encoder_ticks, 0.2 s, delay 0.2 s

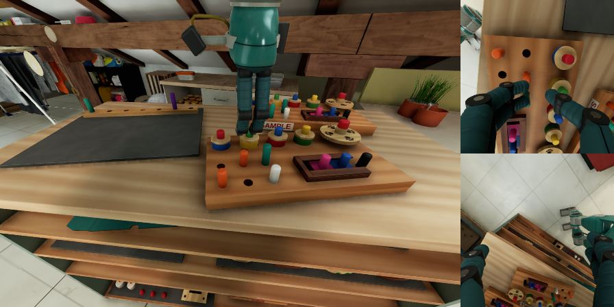R joints 94 89 -50 117 115 -106 -112, 360 -295 336, 0 1 -100, -98 21 0, 126, tips 0 -75 146, 12 74 147, -12 74 147. L joints 70 70 -57 131 -102 96 128, 367 229 123, 9 11 -99, 61 78 14, 21, tips 0 19 146, 12 -19 146, -12 -18 146. Torso joints 472. Base. Head 46 36. Camera 169 63 238, 56 58 -59, 72 -70 0
3116,3061,1477,3380,3362,838,773,126,0,-75,146,12,74,147,-12,74,147,2846,2840,1399,3542,893,3140,3500,21,0,19,146,12,-19,146,-12,-18,146,472,0,0,2048,2569,2457

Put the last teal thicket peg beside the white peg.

3115,3060,1476,3380,3361,838,773,126,0,-75,146,12,74,147,-12,74,147,2714,3090,1461,3581,943,2993,3322,20,0,19,145,12,-19,146,-12,-19,146,472,0,0,2048,2568,2456
